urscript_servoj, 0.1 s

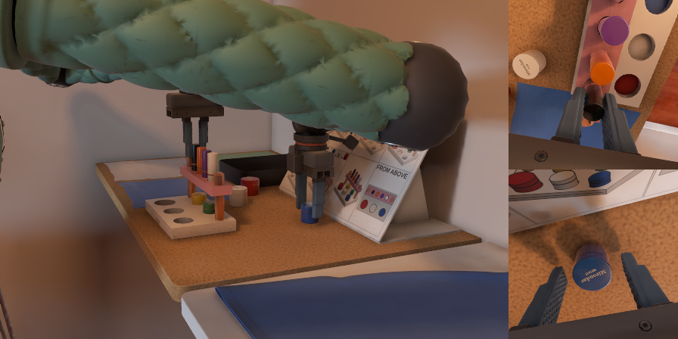R joints 76 16 -93 93 -104 84 -102, 734 121 31, -1 0 -100, -1 -100 0, 59. L joints 58 64 -66 135 77 -96 -22, 543 273 133, 0 0 -100, -100 -2 0, 19. Torso joints 682. Base. Camera 203 -849 354, 38 90 -22, 92 -39 0
servoj([1.3297, 0.2829, -1.6147, 1.6193, -1.8112, 1.4740, -1.7814]) # right
rq_move(118) # right
servoj([1.0173, 1.1157, -1.1485, 2.3480, 1.3381, -1.6732, -0.3860]) # left
rq_move(211) # left
set_torso([0.682])
set_base([0.000, 0.000, 0.0000])

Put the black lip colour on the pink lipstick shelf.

servoj([1.3305, 0.2823, -1.6143, 1.6175, -1.8095, 1.4754, -1.7827]) # right
rq_move(129) # right
servoj([1.0167, 1.1156, -1.1484, 2.3461, 1.3387, -1.6721, -0.3878]) # left
rq_move(167) # left
